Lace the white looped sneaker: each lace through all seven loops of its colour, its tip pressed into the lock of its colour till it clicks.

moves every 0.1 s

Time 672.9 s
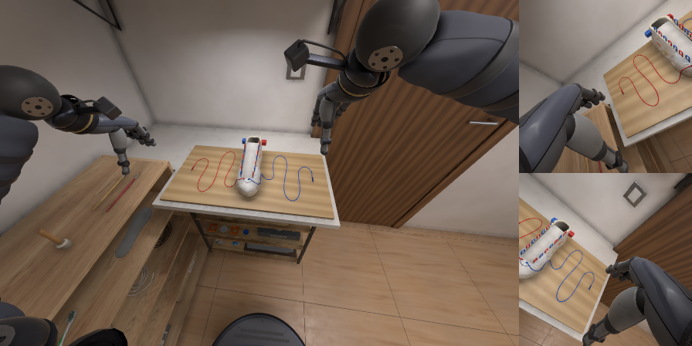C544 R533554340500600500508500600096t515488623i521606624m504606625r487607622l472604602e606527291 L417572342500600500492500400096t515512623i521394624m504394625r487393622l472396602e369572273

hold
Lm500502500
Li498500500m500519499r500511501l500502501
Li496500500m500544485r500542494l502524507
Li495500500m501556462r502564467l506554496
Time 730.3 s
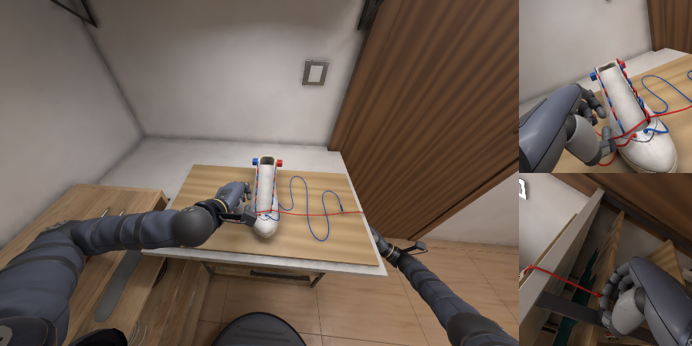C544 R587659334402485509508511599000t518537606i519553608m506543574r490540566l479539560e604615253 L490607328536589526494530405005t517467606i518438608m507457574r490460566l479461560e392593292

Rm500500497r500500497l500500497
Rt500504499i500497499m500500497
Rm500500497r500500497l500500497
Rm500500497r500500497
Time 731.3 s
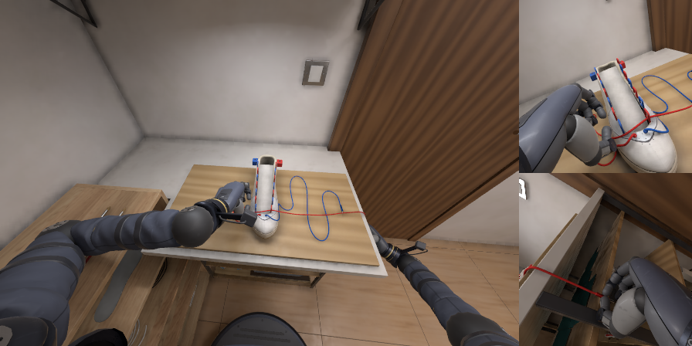C544 R587659334402485509508511599000t517537607i519553608m507544567r490541560l479540554e604615253 L490607328536589526494530405005t517467606i518438608m507457574r490460566l479461560e392593292

R504498500
R505498499500500498500
R506497499500500495500
R506496499500500492500
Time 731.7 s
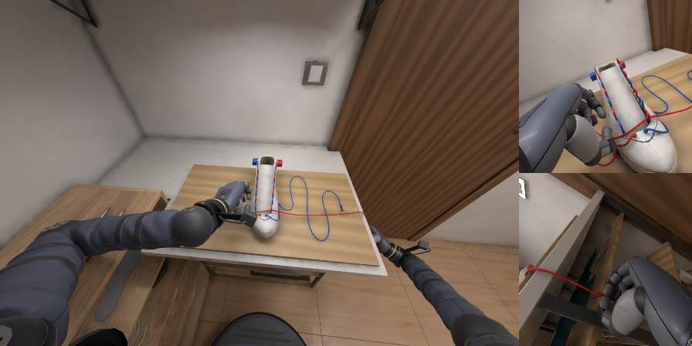C544 R589658334401488509508511599000t518537606i519553608m507544567r490542559l478540554e606614252 L490607328536589526494530405005t517467606i518438608m507457574r490460566l479461560e392593292

R507495499500500488500
R507495498500500485500
R507495498501500484500
R506495498501500485500
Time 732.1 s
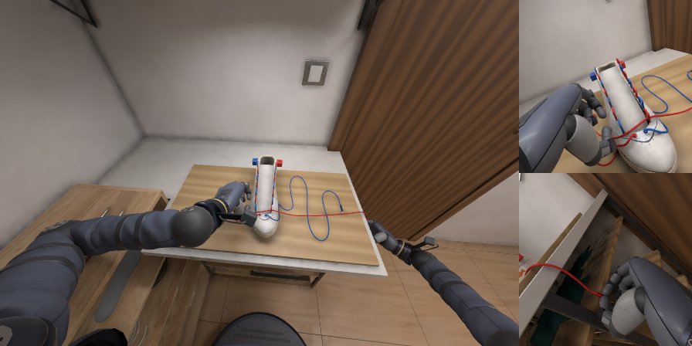C544 R592657334401508509510508599000t518537606i519553608m507544567r490542559l478540554e614608245 L490607328537589526494530405005t517467606i518438608m507457574r490460566l479461560e392593292

R506495498500500485500
R506495499500500484500
R506495499500500485500
R505495499500500487500
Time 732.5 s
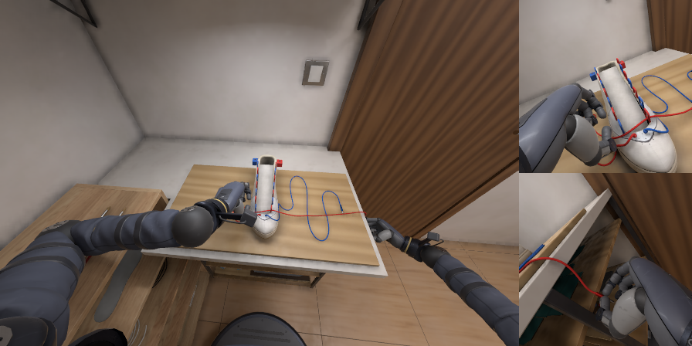C544 R595655333405530509511506599000t518537606i519553608m507544567r490542559l478540554e621601240 L490607328536589526494530405005t517467606i518438608m507457574r490460566l479461560e392593292

R504497499500500490500
R503498499500500493500
hold
hold
